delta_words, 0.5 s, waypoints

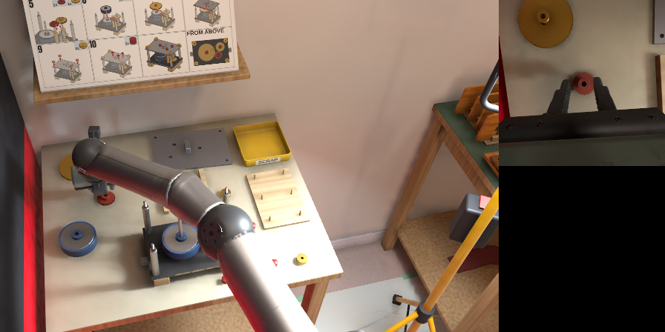R -298 1046 850, -10 91 39, 97 0 25, 34. Base. Camera 1100, 5 74 67, 100 -6 0

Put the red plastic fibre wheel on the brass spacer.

R right 3 down 31 away 3
